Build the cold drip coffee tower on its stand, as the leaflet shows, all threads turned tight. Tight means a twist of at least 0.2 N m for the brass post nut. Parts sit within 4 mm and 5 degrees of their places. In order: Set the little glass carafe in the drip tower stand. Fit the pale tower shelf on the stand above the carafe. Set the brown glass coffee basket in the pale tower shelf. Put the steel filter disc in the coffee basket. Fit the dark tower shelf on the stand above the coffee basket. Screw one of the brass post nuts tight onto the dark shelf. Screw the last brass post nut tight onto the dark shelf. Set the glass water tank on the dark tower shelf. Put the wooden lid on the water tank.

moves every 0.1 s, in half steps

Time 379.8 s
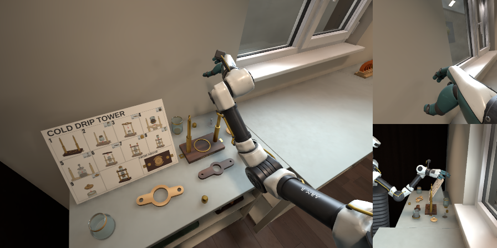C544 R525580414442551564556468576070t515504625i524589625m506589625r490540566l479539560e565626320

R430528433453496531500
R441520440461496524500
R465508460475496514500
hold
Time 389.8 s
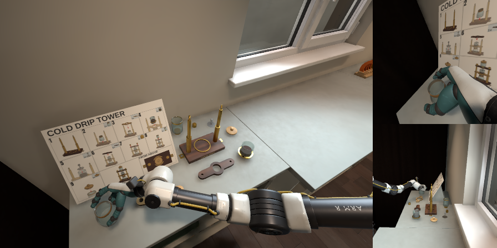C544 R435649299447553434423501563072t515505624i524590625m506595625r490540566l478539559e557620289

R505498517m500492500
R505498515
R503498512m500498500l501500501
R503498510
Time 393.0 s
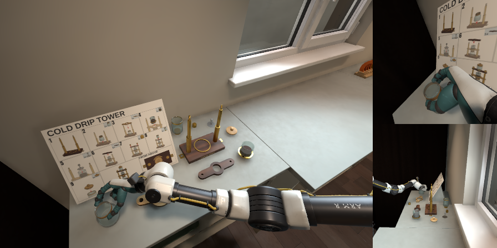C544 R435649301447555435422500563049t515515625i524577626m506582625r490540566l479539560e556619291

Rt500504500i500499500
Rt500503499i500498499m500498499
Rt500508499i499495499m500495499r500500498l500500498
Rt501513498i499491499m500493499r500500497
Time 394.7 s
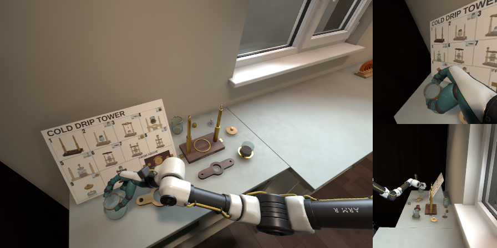C544 R446640306439555442431500572045t515517624i523576626m507578625r490541557l478541551e568633292

R614490541500540500500
R614490541500540500500
R614490539500540500500
R614490539501540502500
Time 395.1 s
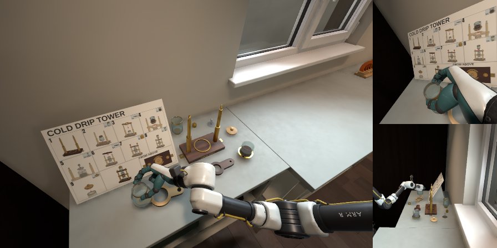C544 R467639315426555461453500588045t515517624i523576626m507578625r490542556l478541551e586646292

R614490539500540500500
R612492540500540500500
R612492540500540500500
R612492540500540500500
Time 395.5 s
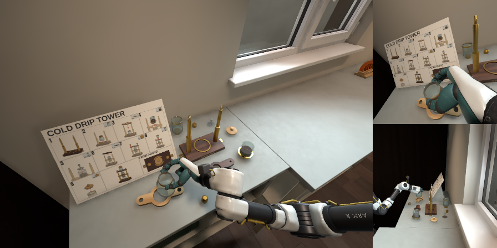C544 R485637322419555479474500597045t515517624i523576626m507578625r490542556l478541551e601653294

R612492540500540500500
R608492541500540500500
R603492544500540500500
R594492549500540500500
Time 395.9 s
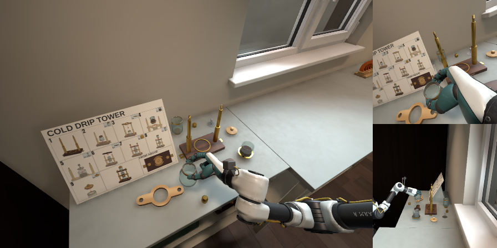C544 R506636331416554500501500600045t515517624i523576626m507578625r490542556l478541551e615655298

R583492555502542499500
R570492560501542498500
R556492569501542498500
R537492577500542500500t503515498m499495499r500501499
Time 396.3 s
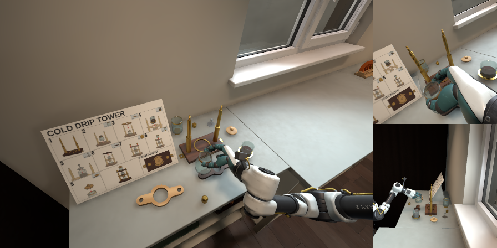C544 R522635343419554523527500596045t515517624i523576626m507578625r490542556l478541551e621652307

R521494584500542500500
R506492590500542500500
R493492596501542498500
R488494593501540498500
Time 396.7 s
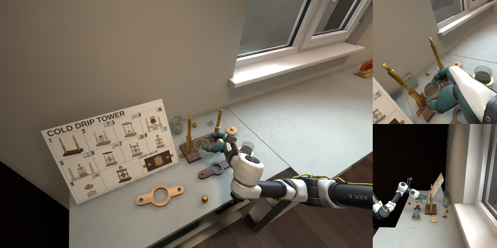C544 R525635363430554546555500583045t516517624i523576626m506578625r490543556l478541551e615647317

R487500583500536500500
R490510565500528500500
R494520537500516500500
R500524515
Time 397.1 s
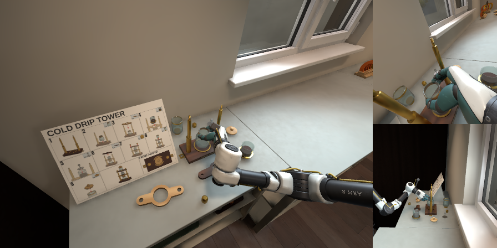C544 R523637377440555559570500571045t516517624i523576626m506578625r490543556l478541551e606643319

R502514501500502500500
hold
hold
hold
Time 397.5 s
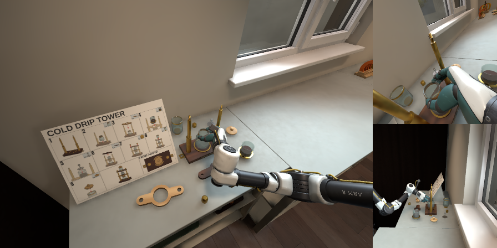C544 R523639378441555559571500571045t516517624i523576626m506578625r490543556l478541551e606644318

hold
Rt501514498i500490498
hold
hold
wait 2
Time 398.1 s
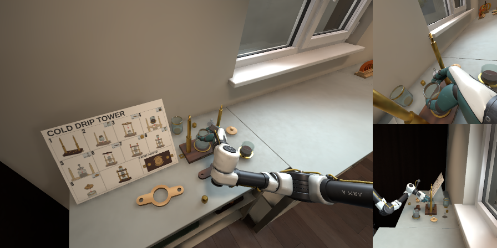C544 R523639378441555559571500571045t515517625i524575626m506578625r490543556l478541551e606644318

R499496498
hold
hold
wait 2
R502498499
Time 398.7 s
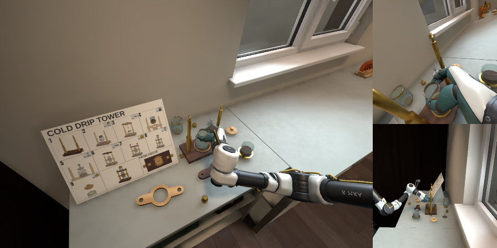C544 R523640378441555559571500571045t515517625i524575626m506578625r490543556l478541551e605644318

R500502500499500498500
R501506502
R500508500499500498500
R502508499499500498500
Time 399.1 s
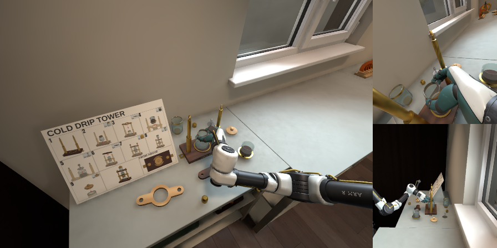C544 R523641378442556559571499571045t515517625i524575626m506578625r490543556l478541551e605644318

R501508498
R501506498
R501506498
R502504499
